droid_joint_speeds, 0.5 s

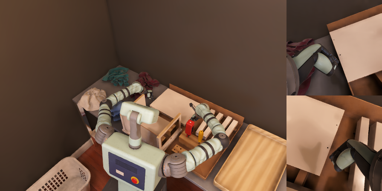R joints 87 56 -71 82 111 -77 101, 619 -138 47, -34 55 -77, 77 -31 -56, 0, tips 18 37 68, 15 40 104, 5 36 63. L joints 77 57 -56 67 107 -61 44, 695 222 58, -16 -44 -88, -99 7 14, 0, tips 18 -37 67, 14 -40 105, 5 -37 62. Torso joints 140. Base. Camera -439 -452 1373, 60 40 -69, 48 -87 -9

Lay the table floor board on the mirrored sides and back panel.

[-0.02, -0.02, -0.01, -0.01, -0.03, 0.03, 0.00, 1.00, 0.000, 0.000, 0.000, 0.000, 0.000, 0.000, 0.000, 0.000, 0.000, -0.05, -0.05, 0.01, -0.05, -0.02, 0.05, -0.07, 1.00, 0.000, 0.000, 0.000, 0.000, 0.000, 0.000, 0.000, 0.000, 0.000, 0.000, 0.000, 0.000, 0.000]
